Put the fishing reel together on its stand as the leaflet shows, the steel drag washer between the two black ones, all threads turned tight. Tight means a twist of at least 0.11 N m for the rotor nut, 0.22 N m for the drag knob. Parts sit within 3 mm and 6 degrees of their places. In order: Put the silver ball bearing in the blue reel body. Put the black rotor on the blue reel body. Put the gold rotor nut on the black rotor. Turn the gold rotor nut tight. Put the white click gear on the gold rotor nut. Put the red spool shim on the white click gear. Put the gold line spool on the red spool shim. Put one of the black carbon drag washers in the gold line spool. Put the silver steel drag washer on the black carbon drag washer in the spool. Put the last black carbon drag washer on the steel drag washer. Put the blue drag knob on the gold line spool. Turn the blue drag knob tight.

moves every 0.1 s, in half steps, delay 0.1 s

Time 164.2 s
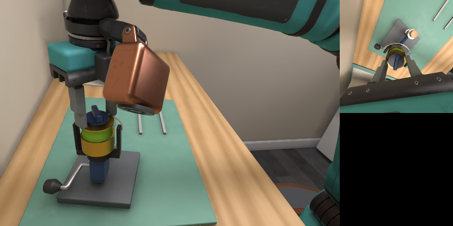C531 R473557330500600500563500578050

hold
hold
R503498500500502500479
hold
hold
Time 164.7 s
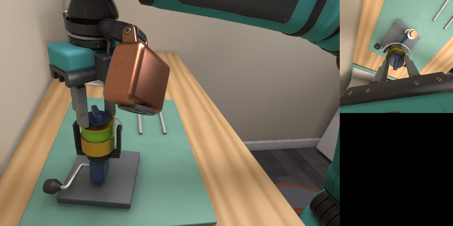C531 R473557330500600500563500578039

hold
R503498500500506500500
R503498500500546500500
R503498500500590500500
R503498500498626501500
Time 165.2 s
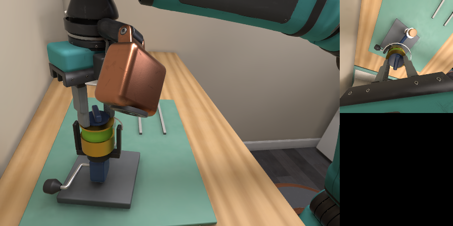C531 R473557330500600500572500570038

R503498500498638501500
R503498500498642501500
R503498500498644501500
R503498500498644501500
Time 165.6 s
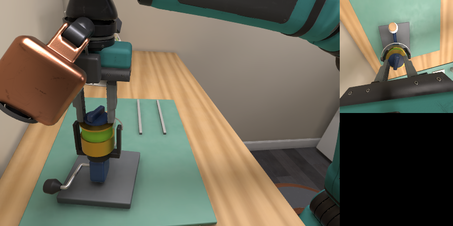C531 R473557329500600500599500489038

R504498502498644501500
R506498500500644500500
R506498500500644500500
R506498500500644500500
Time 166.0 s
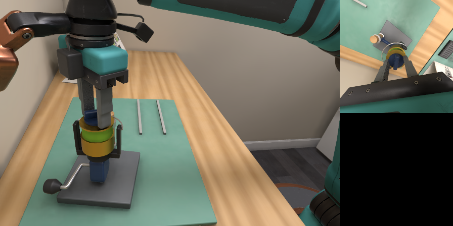C531 R473557330500600500559500420038

R506498500500644500500
R506498500500644500500
R507498499500644500500
R506498498500644500500
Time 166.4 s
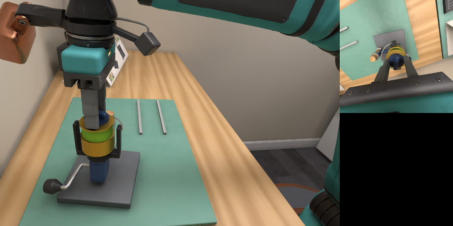C531 R473557330500600500492500400038

R506498498500644500500
R506498498500644500500
R506498498500644500500
R506498498500646500500
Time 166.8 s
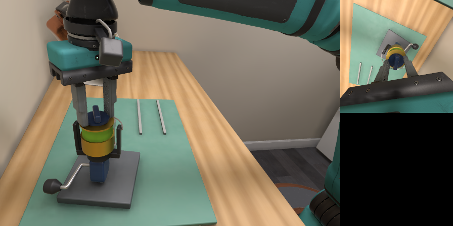C531 R473557330500600500415500447038

R506498498500646500500
R505498496500644500500
R505498496499644498500
R505498496499644498500
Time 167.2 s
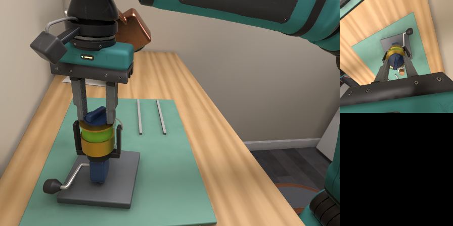C531 R473557330500600500403500526038

R503498497500638500500
R503498497500600500500
R503498497498556501500
hold
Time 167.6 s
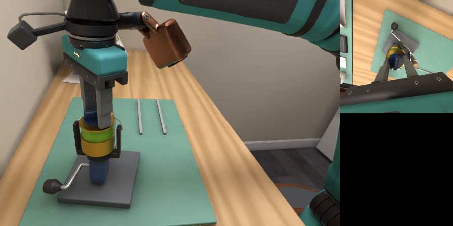C531 R473557330500600501434499575038

hold
hold
hold
R503498497500504500522
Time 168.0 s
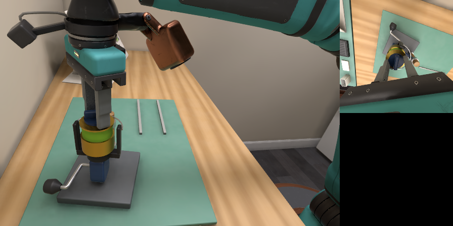C531 R473557330500600501437499578038

hold
hold
hold
R503490500
R502480499
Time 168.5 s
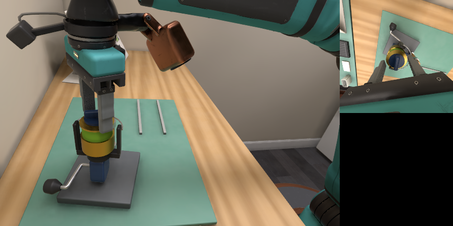C531 R473558330500600501438499579060

R504458499
R507434499
R518416503498500501509
R534404505
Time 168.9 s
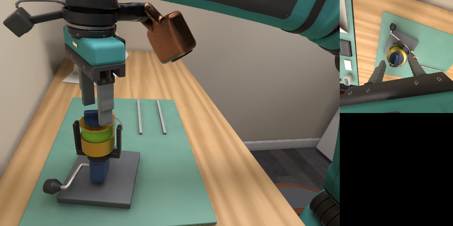C531 R473551330500600501438499579061

R549404508500500500508
R559408510500500500500
R556424510500500500503
R546442508
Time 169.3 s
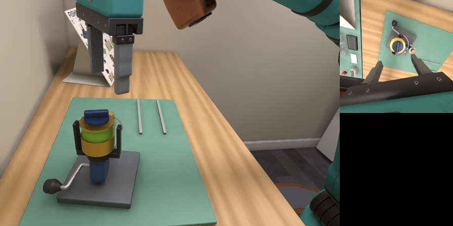C531 R481536331500600500438500579080

R531464505
R517482501
hold
hold
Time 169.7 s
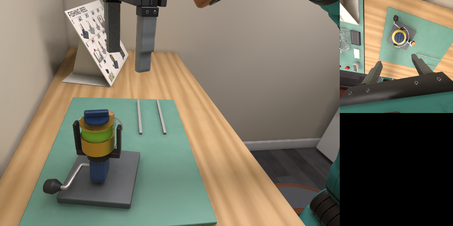C531 R485530332500600500438500579080

hold
hold
hold
hold
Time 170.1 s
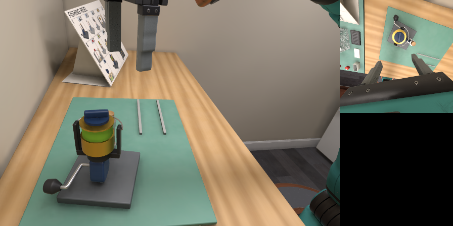C531 R485530332500600500438500579080

hold
hold
hold
hold
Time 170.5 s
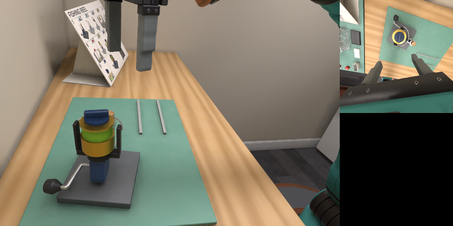C531 R485530332500600500438500579080

done
